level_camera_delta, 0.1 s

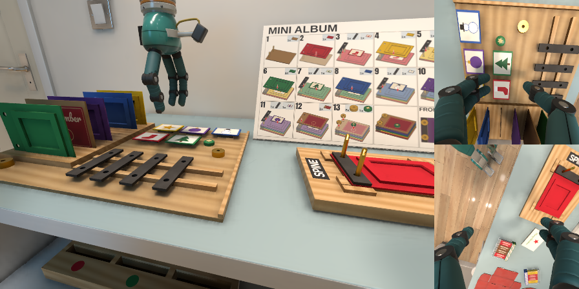R 327 -10 85, 0 100 0, -20 0 98, 114, tips 0 -66 145, 12 65 147, -12 65 147. L -97 60 401, 2 100 1, -24 1 -97, 56, tips 0 37 146, 12 -36 147, -12 -36 147. Base. Head 30 21. Camera 1020, 0 36 93, 100 0 0

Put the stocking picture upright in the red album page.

R500500500500500500501t500500500i500501500m500500500 L467508515501500501501t500500500i500499500m500499500 B500500500 E500500
